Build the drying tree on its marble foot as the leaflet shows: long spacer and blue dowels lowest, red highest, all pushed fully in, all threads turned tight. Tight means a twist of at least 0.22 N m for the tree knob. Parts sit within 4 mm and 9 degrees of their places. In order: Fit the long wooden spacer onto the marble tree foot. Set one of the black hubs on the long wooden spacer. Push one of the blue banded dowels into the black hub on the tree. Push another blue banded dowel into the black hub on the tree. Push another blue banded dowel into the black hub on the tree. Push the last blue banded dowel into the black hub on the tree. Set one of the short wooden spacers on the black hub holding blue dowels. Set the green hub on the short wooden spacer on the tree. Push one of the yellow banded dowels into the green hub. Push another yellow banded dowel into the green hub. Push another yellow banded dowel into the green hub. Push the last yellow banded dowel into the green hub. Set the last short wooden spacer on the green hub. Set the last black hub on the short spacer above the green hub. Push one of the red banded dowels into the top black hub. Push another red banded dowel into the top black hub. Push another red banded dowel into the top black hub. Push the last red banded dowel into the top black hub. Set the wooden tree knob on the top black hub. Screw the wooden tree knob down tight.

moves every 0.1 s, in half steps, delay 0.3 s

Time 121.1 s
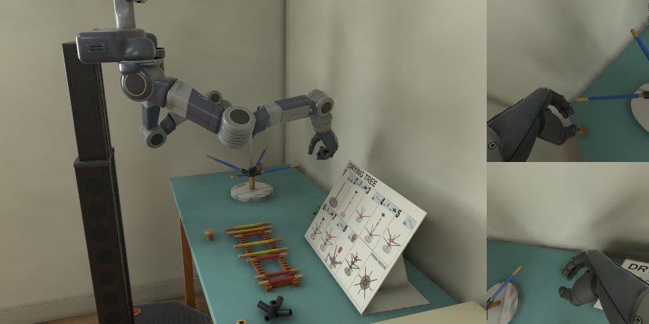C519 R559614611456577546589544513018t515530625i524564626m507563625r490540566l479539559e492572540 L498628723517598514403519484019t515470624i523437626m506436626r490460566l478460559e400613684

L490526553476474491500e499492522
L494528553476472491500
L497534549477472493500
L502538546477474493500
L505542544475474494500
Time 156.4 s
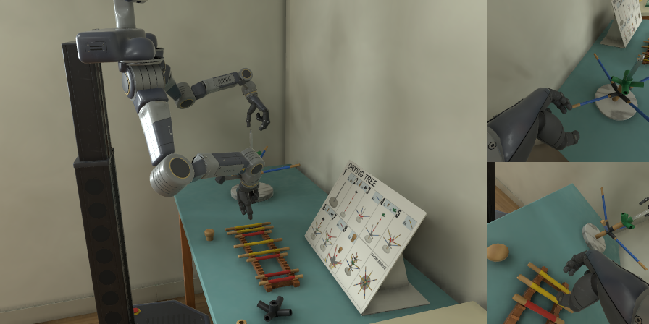C519 R498661591515599493473510596040t515519624i523575626m507575626r490540566l479540559e450597514 L508617728473593476407481531043t515482625i524424625m506424625r490460566l479461560e428580723

Rt500503499i500497499m499498499
Rt500508499i500496499m500496499r500500498l500500499
Rt500504500i500495500m500495500r500500501l500499501
Rt500502500i500496500m500496500r500500501
Rt500502500i500496500m500495500r500500501l500500501
Rt500501500i500499500m500499500
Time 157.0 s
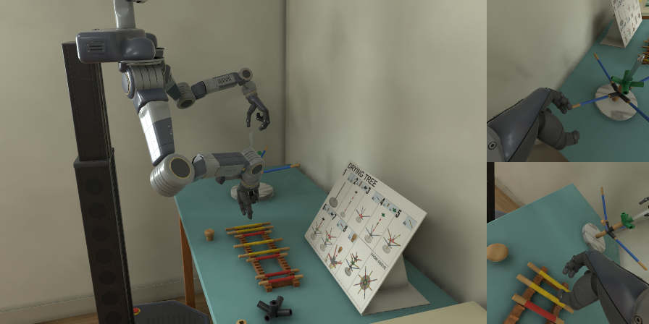C519 R499661591515599494473510596030t515525624i523570625m506571625r490540566l479540559e450597514 L508617728473593476407481531043t515482625i524424625m506424625r490460566l479461560e428580723

Rt500505499i500497499m500498499r500500498l500501498
Rt500499500i501500500m500499500r500500499l501500500
Rt500503500i500498500m500498500l501500500
Rt500500501i500500501m500499501r500500501
Rt500502500i500499500m500499500
Rt500499500
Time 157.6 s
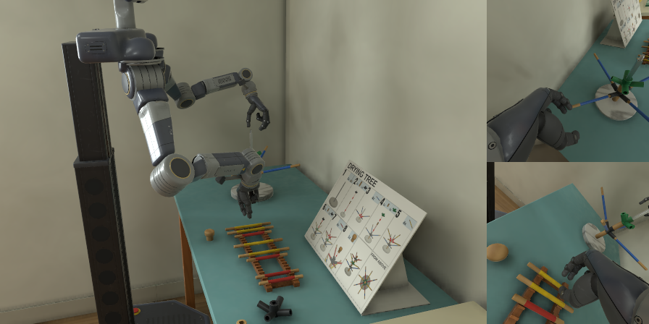C519 R499661591515599494473510596019t515530624i524564625m506564625r490540565l479539559e450597514 L508617728473593476407481531043t515482625i524424625m506424625r490460566l479461560e428580723

hold
Rt499499500i500501500
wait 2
R496520498
R495538499
R497540499
R497534499
R497528499
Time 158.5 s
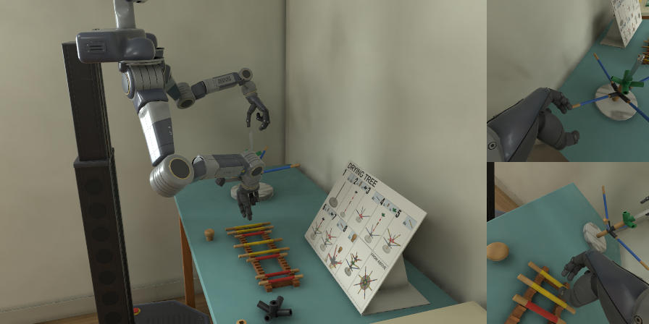C519 R498664591515599494473510596018t515530624i524564625m506563625r490540566l479539559e450597515 L508617728473593476407481531043t515482625i524424625m506424625r490460566l479461560e428580723

R499522498
R499512498
hold
hold
Rt500503500i500496500m500496500
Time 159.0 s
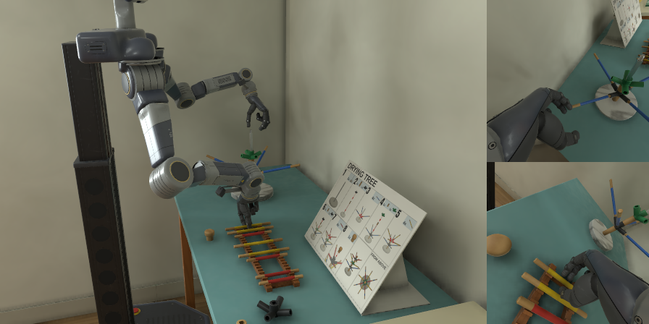C519 R498672591515599493473510596018t515530624i524564625m506563625r490540566l479539559e449600518 L508617728473593476407481531043t515482625i524424625m506424625r490460566l479461560e428580723

Rt500504500
Ri500495500m500496500
Rt500504500i500495500m500495500
Ri500495500
Rt500504500i500495500m500495500
Rt500502499i499499499m500499499
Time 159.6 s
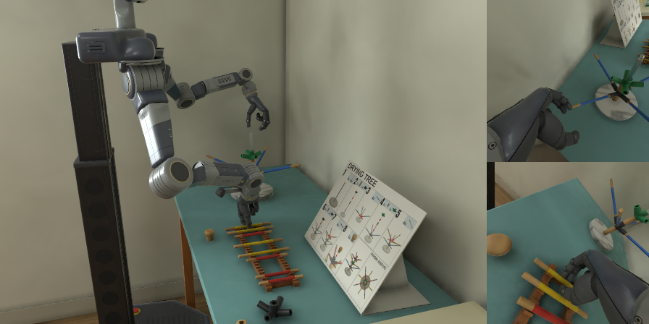C519 R498673591515599494473510596011t515533624i524560625m506559625r490540566l479539559e448600518 L508617728473593476407481531043t515482625i524424625m506424625r490460566l479461560e428580723

Rt501506498i499497498m500497498r500500498l500500499
Rt501509497i499496498m500496498r500500497l500500497
R499492498r500500497
R497482499r500500497l501500497
R497470499m499496498r500500497
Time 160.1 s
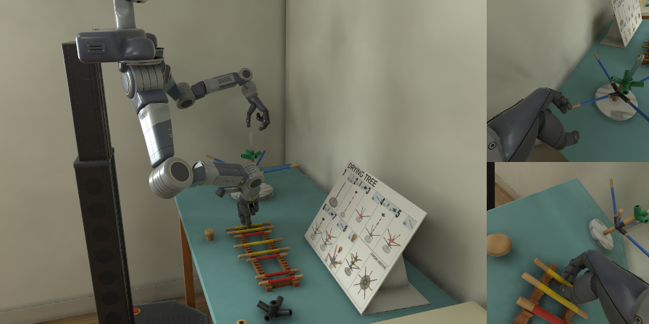C519 R498673591515599494473510596006t515535624i524556625m506557625r490540565l479539559e448600518 L507618728473593476407481531043t515482625i524424625m506424625r490460566l479461560e428580723

R499462498r500500497l501501498
R499458498r500500497l500500498
R499460498
R497476499r500501497l500500498
hold
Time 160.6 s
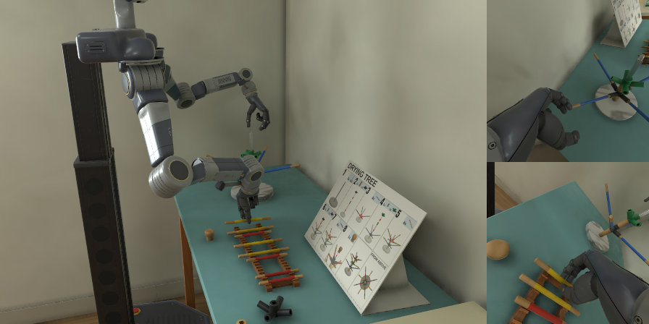C519 R498667591515599494473510596006t515535624i524556625m506556625r490540561l479540555e449599516 L507617728473593476407481531043t515482625i524424625m506424625r490460566l479461560e428580723

hold
Rr500501499l500501499
R499498498
hold
R499496503r499501499l500501499
R507478524
R518456545501498497500e547490516
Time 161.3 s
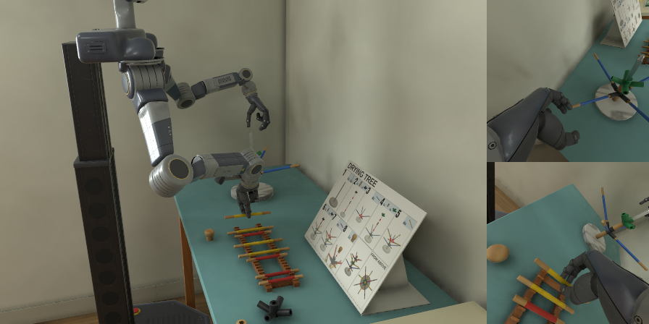C519 R498661591515599494473510596006t515535624i524556625m506556625r490541557l478541552e449597515 L508617728473593476407481531043t515482625i524424625m506424625r490460566l479461560e428580723

R526448566503496493500e561488526
R531450577505496492500e565490538
R534450582505496492500e567488546
R535450581506496491500e567482548
R534448580506494491500
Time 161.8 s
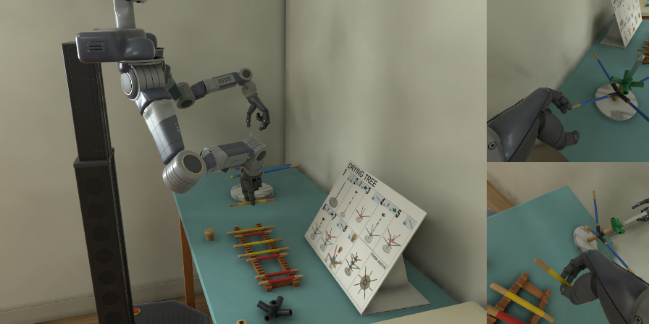C519 R503652603517598495471510595006t515535624i524556625m506556625r490542556l478542551e458596518 L508617728473593476407481531043t515482625i524424625m506424625r490460566l479461560e428580723

R534448580506494491500
R536446579508494490500
R537444576508494490500
R537442573508494490500
R537442573508494490500
